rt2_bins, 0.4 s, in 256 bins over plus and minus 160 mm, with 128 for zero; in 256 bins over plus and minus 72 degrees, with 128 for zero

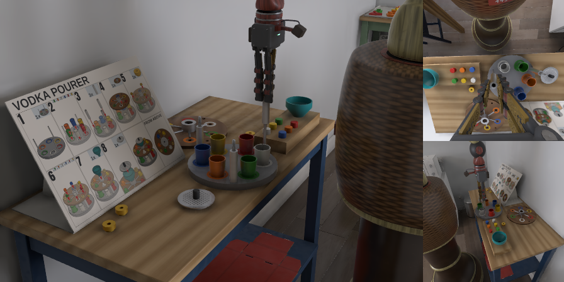R 390 -53 1011, -1 0 -100, 14 99 0, 17. Camera 37 1176 1448, 35 -84 -41, -93 -38 -1

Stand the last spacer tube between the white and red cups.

0 129 128 72 128 128 128 230
